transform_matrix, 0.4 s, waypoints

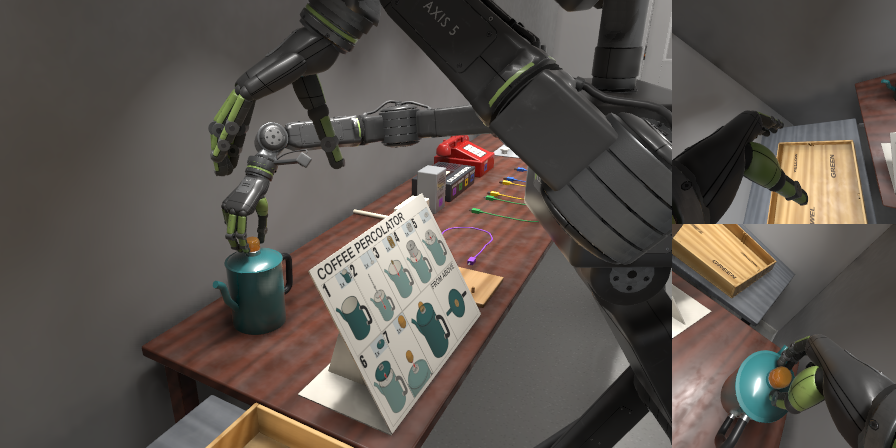R 649 -157 974, 0 0 -100, 49 87 1, 39, tips 15 19 125, 24 73 125, 6 74 125, -10 41 66, -22 39 60. L 490 308 1284, 0 0 -100, -100 0 0, 96, tips 15 12 123, 21 -106 124, 4 -106 125, -13 -107 122, -28 -104 102. Base. Camera 391 873 1441, 7 -92 -38, -100 -6 -3
right matrix: -0.870 0.493 0.004 0.649 0.493 0.870 0.005 -0.157 -0.001 0.006 -1.000 0.974; gripper: 0.039; thumb: 0.015 0.019 0.125; index: 0.024 0.073 0.125; middle: 0.006 0.074 0.125; ring: -0.010 0.041 0.066; little: -0.022 0.039 0.060
left matrix: 0.001 -1.000 -0.002 0.490 -1.000 -0.001 -0.002 0.308 0.002 0.002 -1.000 1.284; gripper: 0.096; thumb: 0.015 0.012 0.123; index: 0.021 -0.106 0.124; middle: 0.004 -0.106 0.125; ring: -0.013 -0.107 0.122; little: -0.028 -0.104 0.102
base: 0.000 0.000 0.000

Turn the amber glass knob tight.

right matrix: -0.961 0.277 0.003 0.648 0.277 0.961 0.002 -0.156 -0.003 0.003 -1.000 0.973; index: 0.024 0.074 0.125; little: -0.021 0.039 0.059
left matrix: 0.000 -1.000 -0.002 0.490 -1.000 0.000 -0.002 0.310 0.002 0.002 -1.000 1.283
